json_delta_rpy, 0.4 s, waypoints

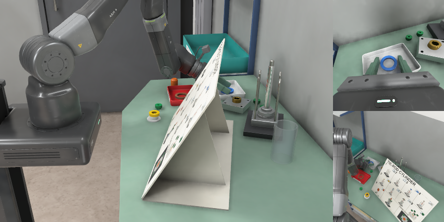R 617 284 21, 85 -17 -50, -20 -98 0, 53. Base. Camera 373 -956 531, 1 90 -44, 100 -2 -2

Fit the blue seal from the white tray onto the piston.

{"arm": {"position": {"x": -0.2, "y": -0.6, "z": -0.2}, "rotation": {"roll": -0.1, "pitch": 0.2, "yaw": 0.0}, "grip": 0.34}, "base": {"forward": 0.1, "left": 0.1, "turn_left": 0.0}}
